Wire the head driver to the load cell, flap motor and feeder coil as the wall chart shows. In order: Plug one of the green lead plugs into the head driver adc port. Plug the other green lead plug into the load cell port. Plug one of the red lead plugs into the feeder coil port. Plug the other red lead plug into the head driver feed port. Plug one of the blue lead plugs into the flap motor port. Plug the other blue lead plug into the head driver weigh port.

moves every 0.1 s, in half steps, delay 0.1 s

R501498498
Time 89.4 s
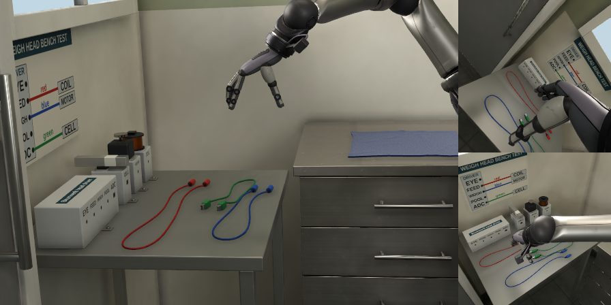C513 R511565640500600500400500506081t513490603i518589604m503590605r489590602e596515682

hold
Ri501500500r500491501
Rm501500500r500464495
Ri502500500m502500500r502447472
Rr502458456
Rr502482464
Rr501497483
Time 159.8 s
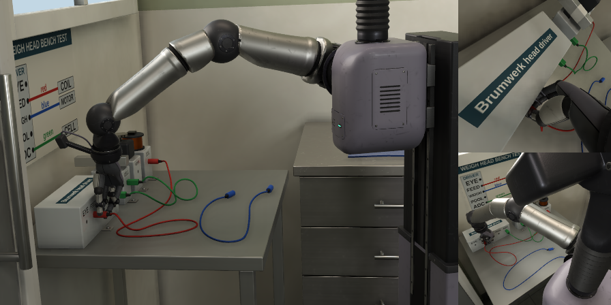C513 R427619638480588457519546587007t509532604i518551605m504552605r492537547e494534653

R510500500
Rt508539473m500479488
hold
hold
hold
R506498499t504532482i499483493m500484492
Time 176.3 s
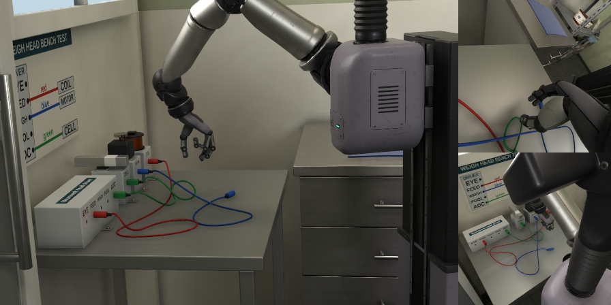C513 R475608713480598506597519511028t512519604i519559606m505559605r492533555e503510672

R589532437494610472500e464562445
R576534445492592478500e470554464
R559530457492572484500e478544480
R538520474495544491500e486526492
hold
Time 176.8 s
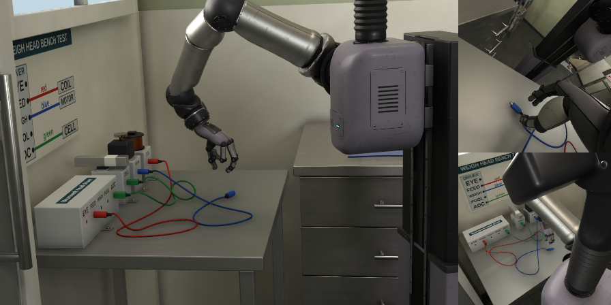C513 R491614702503600509585502447028t512519604i519559606m505559605r492533555e497519664

hold
hold
hold
hold
R503516500500492500500t500503500i500497500m500499500
R502532501502484501500t502517496i499490498m499492498r500501499
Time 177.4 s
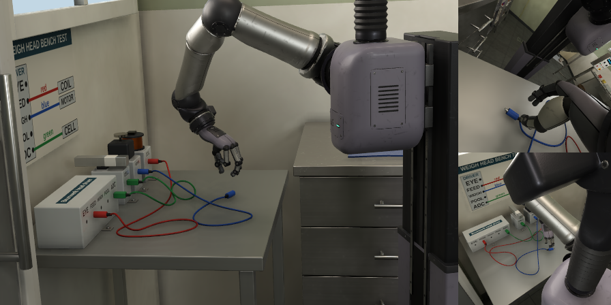C513 R494615700506600507579500438028t512519604i519559606m505559605r492533555e497521664

R502552501503478500500t500504500i500497500m500498500r500500501
R502560501503476500500t501517495i499491497m500491497r500500499
R501560498503480500500t499493502i501504501m500503501r500500501
R501554498
R501540498500494500500m500505502
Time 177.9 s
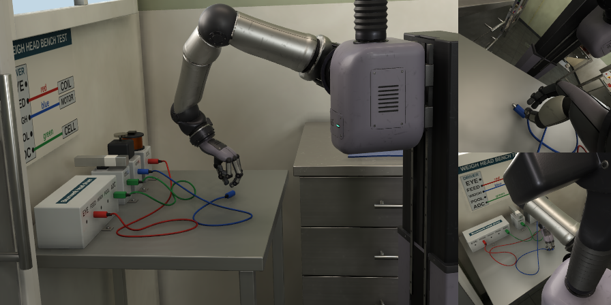C513 R494624701505599509586500448007t513532602i519551604m505552603r492534555e494527663

R501528498
hold
hold
hold
hold
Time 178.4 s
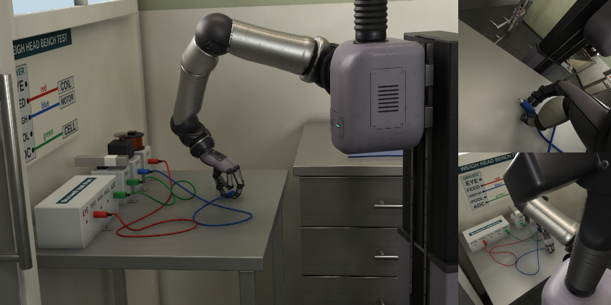C513 R494630701505599509587500451022t512522604i520557606m505557605r492534556e492531664

hold
Re502488520
Rt500502500i500497500m500499501e504480534
Rt500506500i500494500m500496500
R500502500i500494500m500496500
Rt500505500i500494500m500495500
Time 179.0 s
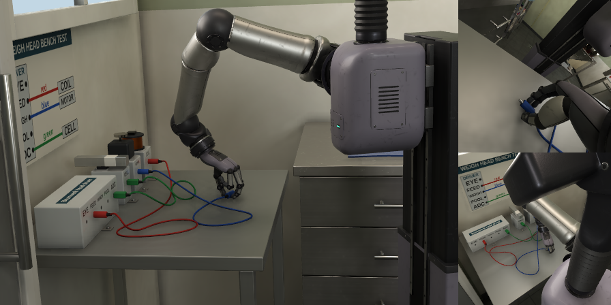C513 R494630701505599508587500451016t512525605i520553606m505555605r492534556e493529668

Rt500504500i500493499m500496500
Rt500499500i500499500m500496501
Ri500500499m500496500
Rt501509497i499494498m500498499r500500499
Rt502520493i498489496m500495497r500500497
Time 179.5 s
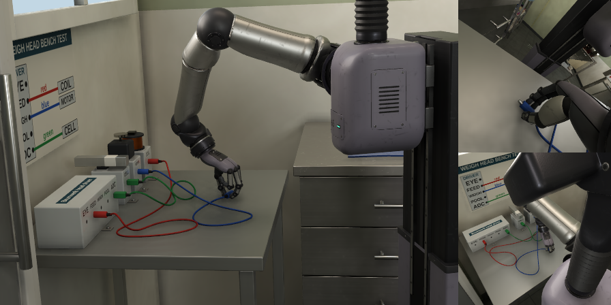C513 R494630701505599509587500451012t512525605i520550606m505549605r492534556e493528669

R500494500t503528489i497486495m499492496e500502490
R500484500m499491496e502498481
R501460498502494501500r500500498e509486462
R502430497502486504500t504524489i497485494m500490495r500500498e522464452
R501400493504470508500r500500498e543436437
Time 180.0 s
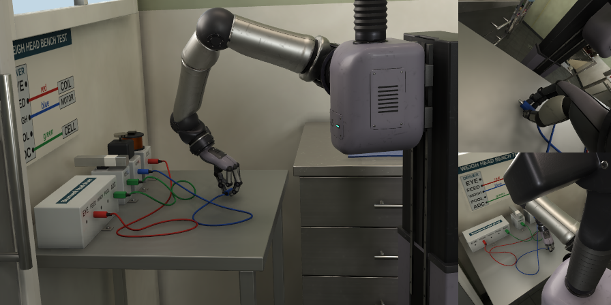C513 R494627701505599509588500452008t512529604i520549606m505550605r492534552e493528666

R497376488504454511500e566410435
R481382465505434516500r500500498e580410420
R461402439504418521500e587414423
R437438411503406522500e583428438
R419466392500400523500r500501498e570440465
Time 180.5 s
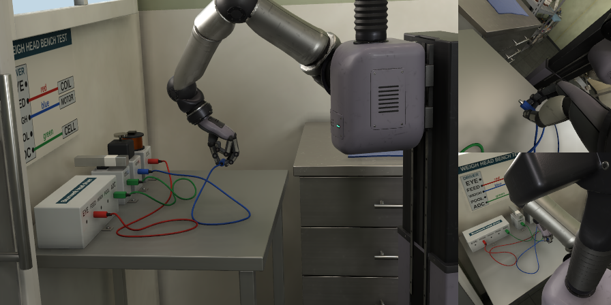C513 R491609697494599511598508480008t512529604i519549606m506550604r492534549e504513653

R411486380496400525500e554452489
R404494375492398527500e539466495
R403498374488398526500e525476504
R401500373486398525500t504524490r500501499e511488506
R398500373483398522500e497498508
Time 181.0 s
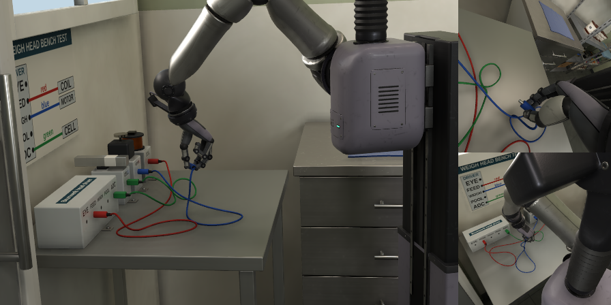C513 R472605673473596495583526549008t512529604i519549606m506550604r492535547e515504649

R396504376480398520500e485508509
R389518389478402516500e462526516
R381538408479408511500e439548526
R383558439483424509500e423568534
R391572471485442506500
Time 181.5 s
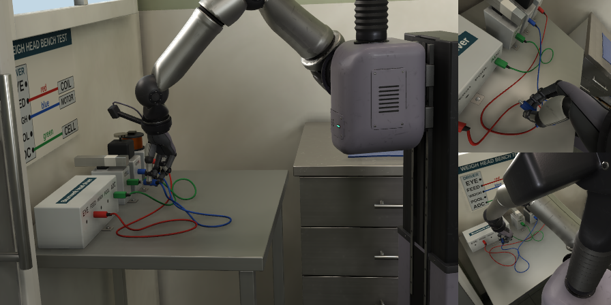C513 R453607652475591468539540583008t512529604i519549606m506550604r492536547e511507651

R411570494489462504500
R438556505493476502500
R464536507
R484518505499494502500
hold
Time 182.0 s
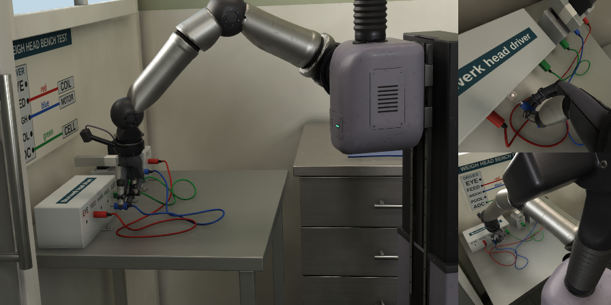C513 R436619649484588455514547587008t512529604i519549606m506550604r492536547e499520657

hold
hold
hold
hold
R497498500500504503500
R492498501500506503500
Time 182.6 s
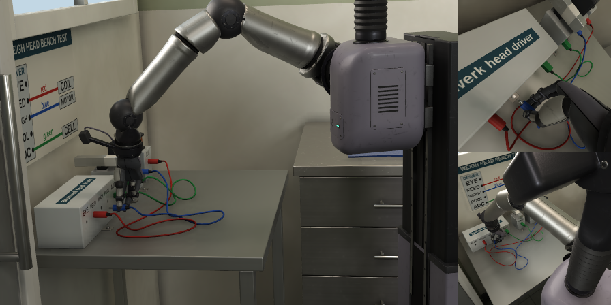C513 R436619649484588455513547587008t512529604i519549606m506550604r492536547e498521657

R486498502499510502500
R486498502499512502500
R483498502
R486498502
R486498502500504500500
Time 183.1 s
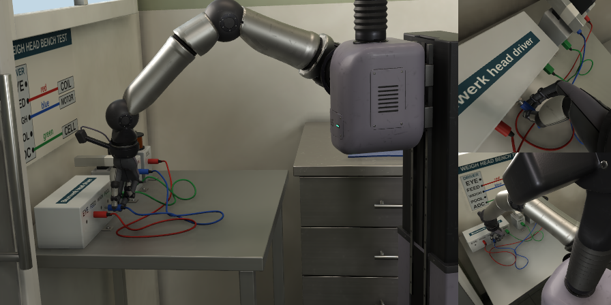C513 R433619650480587456518548586008t512529604i519549606m506550604r492536547e497523657

R487498500500504500500
R487498500500504500500
R488498499500504500500
R491496498500504500500
hold
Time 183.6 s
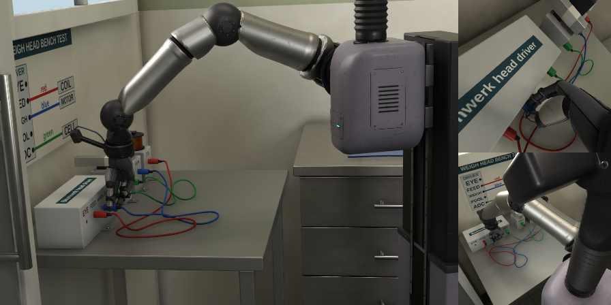C513 R431619650479587456520548586008t512529604i519549606m506550604r492536547e496525657

hold
R496498499500500500500
hold
hold
Rt507528486i498483492m498487494
R496498499500500500500t509538476i496477488m498482490
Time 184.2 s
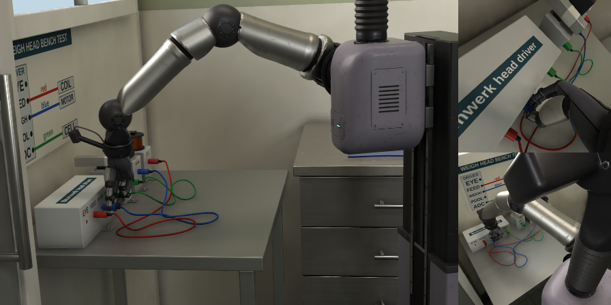C513 R430619650479588456521547585008t511529604i519549606m506550604r492536547e496526657

R491498498500502500500t509539475
R487498497500504500500t508540475i494478489
R482498497498504499500m498481489
R480496497498504499500
R478494496498504499500t510539475i495477488m498480488
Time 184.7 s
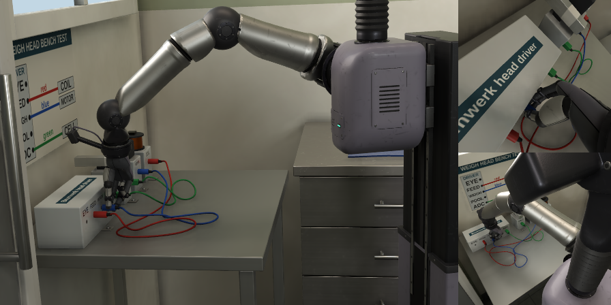C513 R430619650480588457523547585007t510530604i520549606m506550605r492536547e495527658

R479494494500506497500
R478494493
R476494492500506500500
hold
R478494493t510538475m500480489
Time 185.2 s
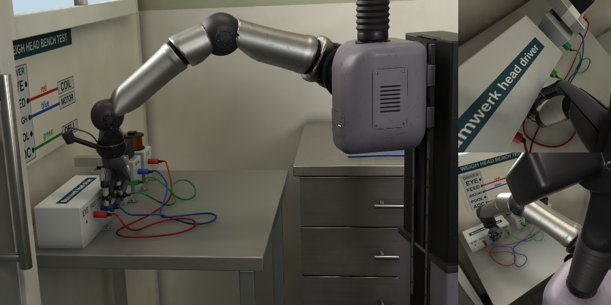C513 R428619650481588457528546584007t509531603i520549606m504551605r492536547e494530658

hold
hold
hold
R491496495499494507500
R501498498500488510500
R508500499500484513500
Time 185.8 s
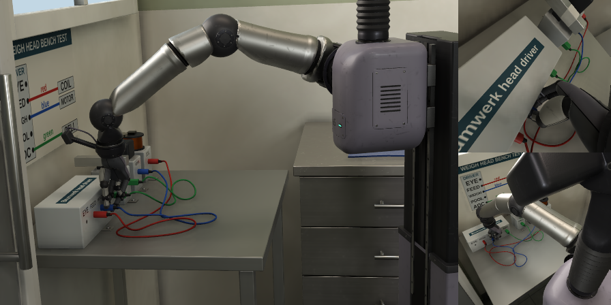C513 R428619650481589458529546584007t508531603i520549606m504552605r492536547e493531658

R513500500500482510500
R513500500
hold
R510500497500496503500t507539474m500481489
hold
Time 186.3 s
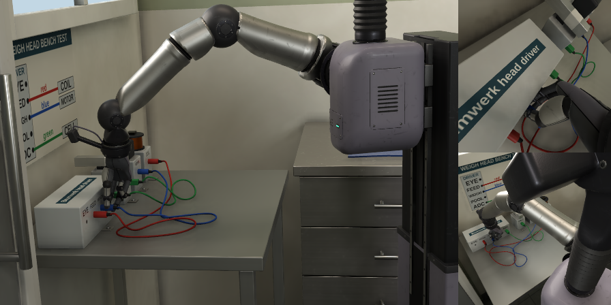C513 R429619650479587456518548586007t511530604i520549606m504551605r492536547e495526658

hold
R507498498
Rt504531483i496482492m499486493
Rt501512496i499494498m500495498
R506496499t500499500i500501500m500501500
Rt500498500i499502500m500502500
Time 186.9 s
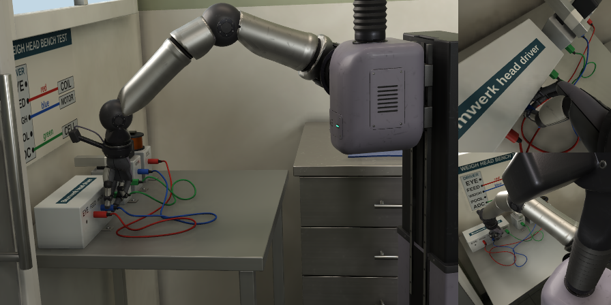C513 R429619650479587456517548586008t511530604i521550606m505551605r492536547e496525657

R504494501t500497500i499503500m500503500
Rt500497500i499504500m500503500
R502492501t500488500i499511499m500511500r500499504
R505488504t501481500i500518499m500518500r500498505
R512478507t501483500i500516499r500498506
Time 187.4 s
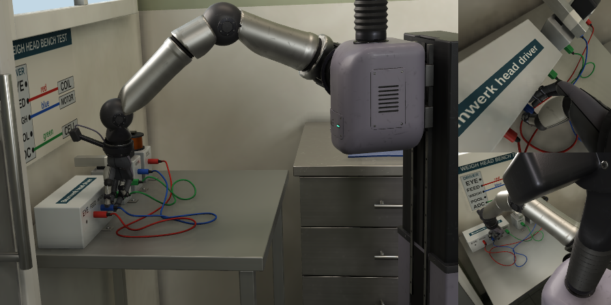C513 R430619651479587456517548586027t512521604i520559606m506561606r492535549e496525658

R530462510m500508500r500499505
R548444510
R573428504504500498500i500501500r500500502
R596418496510500497500
R617416489516502495500e593406465
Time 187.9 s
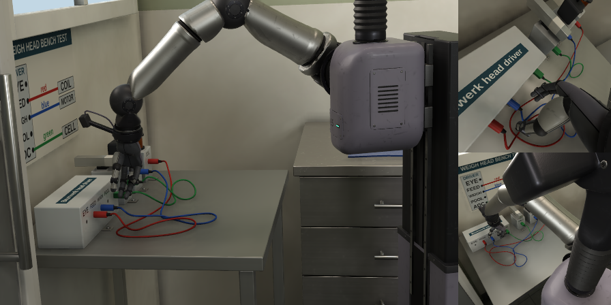C513 R437610652479587456517547586053t512507604i520572605m506572606r492534555e501516658

R626420484521502493500e599412463
R615434485522504494500e588430475
R593450488519502495500e567448489
R559470493
hold
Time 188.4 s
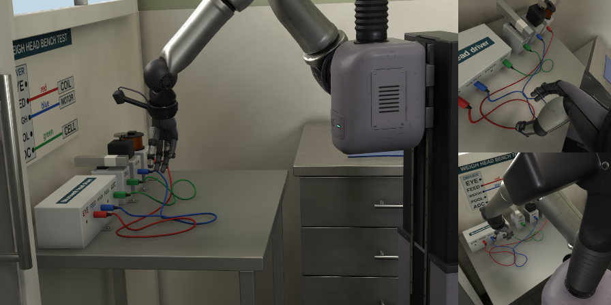C513 R456598650481592466520537591053t512506604i520572605m506572606r492534555e517500652

hold
hold
hold
hold
hold
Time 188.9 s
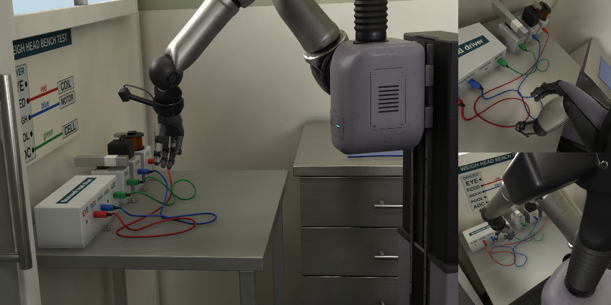C513 R460596650482593469520534592053t512506604i520572605m506572606r492534555e520498652

hold
hold
hold
hold
hold
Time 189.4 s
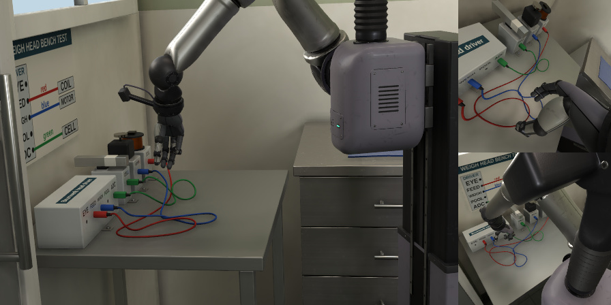C513 R460596650482593469520534592053t512506604i520572605m506572606r492534555e520498653

done
